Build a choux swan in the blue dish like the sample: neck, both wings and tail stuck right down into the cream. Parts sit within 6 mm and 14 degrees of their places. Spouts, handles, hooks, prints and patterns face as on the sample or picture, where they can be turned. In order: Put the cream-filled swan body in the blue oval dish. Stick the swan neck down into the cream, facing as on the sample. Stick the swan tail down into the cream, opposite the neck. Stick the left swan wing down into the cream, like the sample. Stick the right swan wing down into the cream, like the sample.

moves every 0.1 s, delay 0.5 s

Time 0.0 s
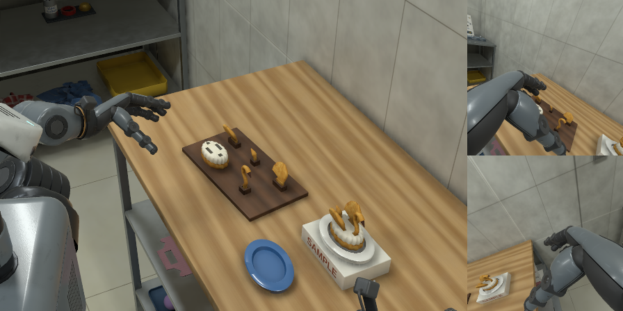C538 R555682391494559581599511499096t517487622i529606624m506607625r482607621e486685284 L462699523585553497489511401096t517513622i529394624m506393625r482393621e362719445

hold
B501500504
B502500516
B504500533
R500500502 L499500501 B506500548
B507500559
B508501566
R500500501 B509501570
L499500500 B509501570
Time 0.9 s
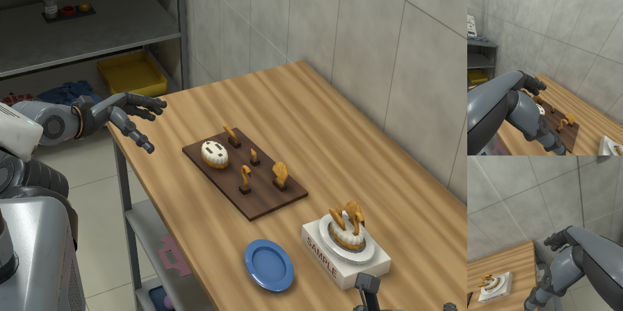C538 R556682397490559580599511503096t517487622i529606624m506607625r482607621e491685288 L457699525585553501494512401096t517513622i529394624m506393625r482393621e361719443

B508501566
B507501558
L500500500 B506500547
B505500533
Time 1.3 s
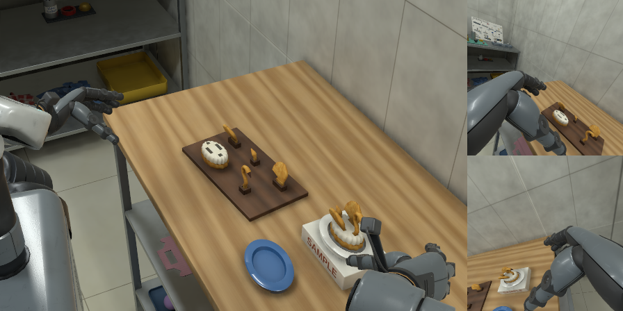C538 R555682430473559576596511525096t517487622i529606624m506607625r482607621e513685306 L430699532582553519516511402096t517513622i529394624m506393625r482393621e355719432

R500500498 B503500518
R501500498 L501499499
L502499499
R500499498
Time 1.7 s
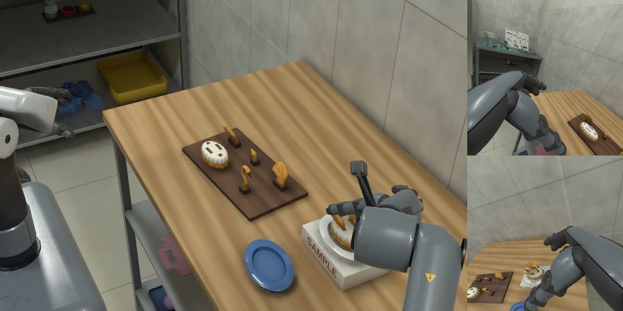C538 R549682453461559571591511540096t517487622i529606624m506607625r482607621e530685327 L410699534579553532531511405096t517513622i529394623m506393625r482393621e352719422

hold
hold
hold
hold
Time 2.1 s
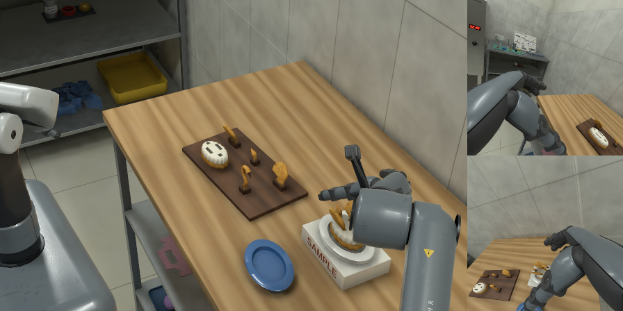C538 R548682457459559570590511543096t517487622i529606624m506607625r482607621e533685331 L407699534577553534534511407096t517513622i529394623m506393625r482393621e352719420

hold
Lr500501500
Lr502518501
Lr504547491
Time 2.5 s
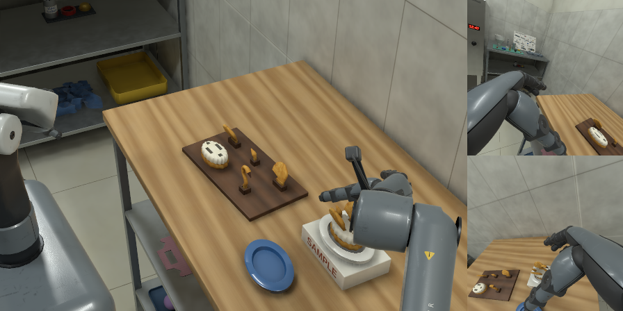C538 R549682456459559570590511543096t517487622i529606624m506607625r482607621e533685330 L407699534577553534534511406096t517513622i529394623m506393625r482393621e352719421

Lr505562462
Lr503545447
Lr501519458
hold
Lr500500494
hold
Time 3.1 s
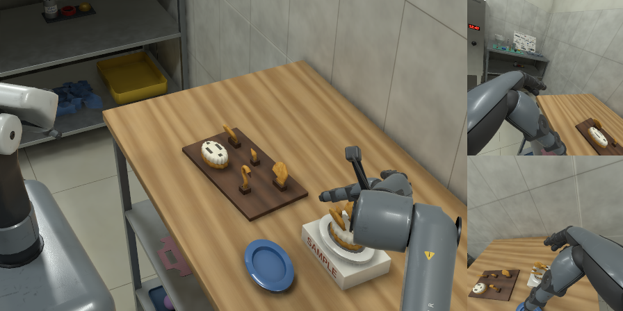C538 R549682456459559570590511543096t517487622i529606624m506607625r482607621e533685330 L407699534577553534534511406096t517513622i529394623m506393625r485428618e352719421

L502499500500500498500
L505496501500501494500
L511490502499502488500e500504507
L516485503498503481500e499504510
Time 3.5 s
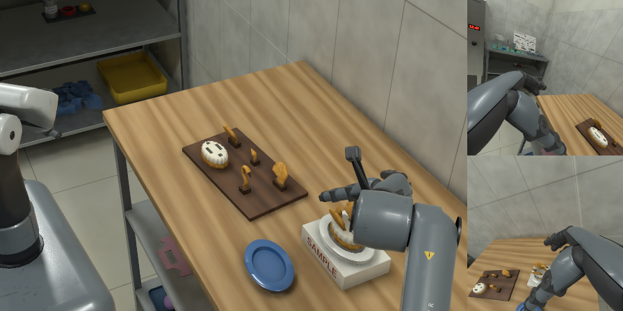C538 R548682456459559570590511543096t517487622i529606624m506607625r482607621e533685330 L407699534577553534534511407096t517513622i529394623m506393625r487460569e352719420

L520480504496504474500e500508513
L521474505494505467500e502511517
L521469507492507461500e504513521
L519464509489508455500e506515524
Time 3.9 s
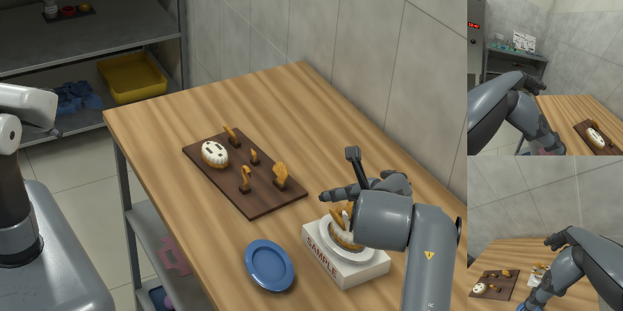C538 R548682456459559570590511543096t517487622i529606624m506607625r482607621e533685330 L409698534581548534533509406096t517513622i529394623m506393625r487460567e352720422

L514463512484510451500e508515527
L509464516480512448500e510516530
L505467523475514445500e512516533
L502474531470516442500e514515535
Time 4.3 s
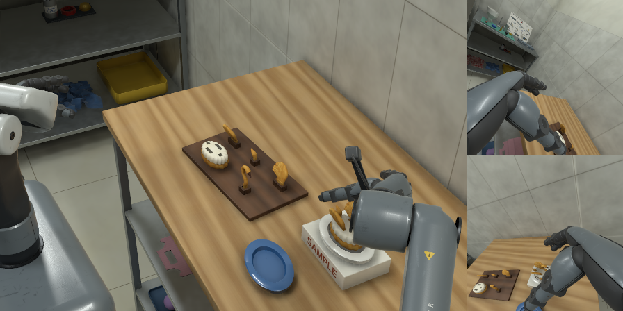C538 R548682456459559570590511543096t517487622i529606624m506607625r482607621e533685330 L418686536596511525526488404096t517513622i529394623m506393625r487460567e352725430

L502485539465518442500e516514536
L506498546461521443500e518512538
L515511552456523444500e519509540
L528525555452525446500e521506541
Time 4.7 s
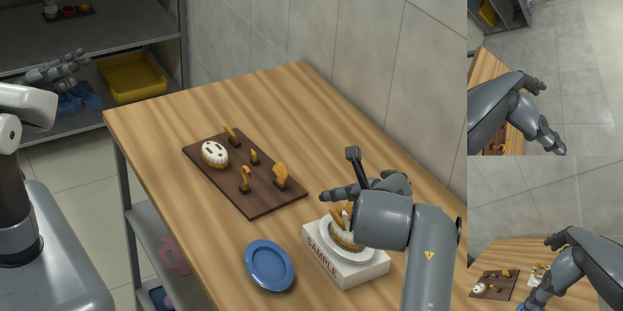C538 R548682456459559570590511543096t517487622i529606624m506607625r482607621e533685330 L423667541582445516487456411096t517513622i529394623m506393625r487460567e356731443

L538535553450525450500
L537538549449521455500
L526535543449514459500
L518533536450509464500
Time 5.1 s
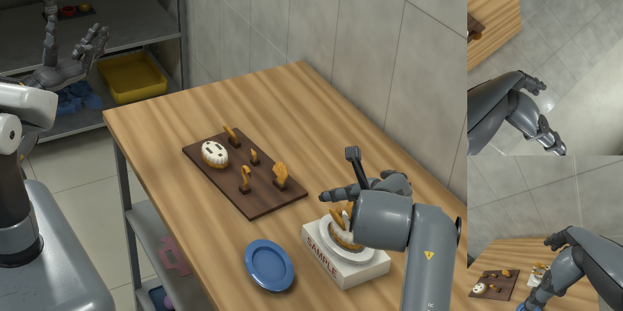C538 R548682456459559570590511543096t517487622i529606624m506607625r482607621e533685330 L424663564515415550416462461096t517513622i529394623m506393625r487460567e364736460

L519533526451507469500
L526536515451507472500
L533541506450508474500
L538547501448507474500e513491523
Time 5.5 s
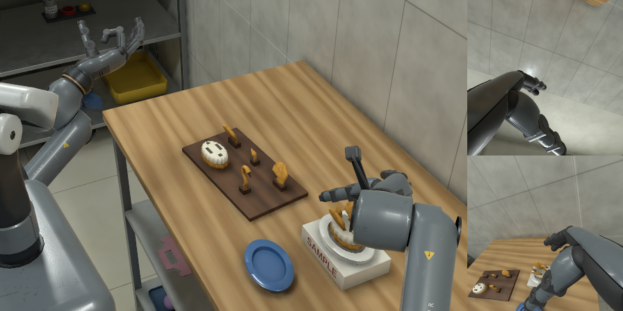C538 R549682456459559570590511542096t517487622i529606624m506607625r482607621e533685330 L437678586495462592401511500096t517513622i529394623m506393625r487460567e374737476

L539550495447505475500e514491521
L537546489449503478500e512490519
L533537485451501481500e510489518
L529529481455500485500e510490516
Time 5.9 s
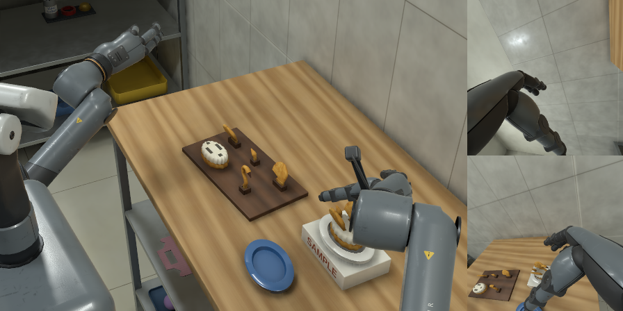C538 R548682456459559570590511543096t517487622i529606624m506607625r482607621e533685330 L448696596507536593416552486096t517513622i529394623m506393625r487460567e379733488

L525521480460499488500e509491514
L521515480463499491500e508491512
L516509482468499494500e508492510
L513505484474499496500e506493508
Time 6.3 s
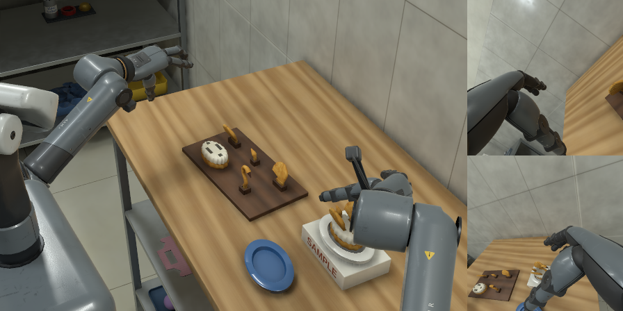C538 R549682456459559570590511543096t517487622i529606624m506607625r482607621e533685330 L466719591534585540433552447096t517513622i529394623m506393625r487460567e384729497

L510503487480499497500e504495506
L507502490485499498500e503496505
L504501494490500499500e502497503
L501500497495500499500
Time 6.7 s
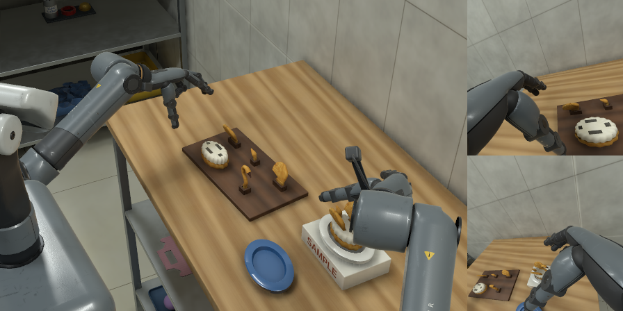C538 R549682456459559570590511543096t517487622i529606624m506607625r482607621e533685330 L477728581548587488440522423096t517513622i529394623m506393625r487460567e388725502

L500500499
L500500500
hold
hold
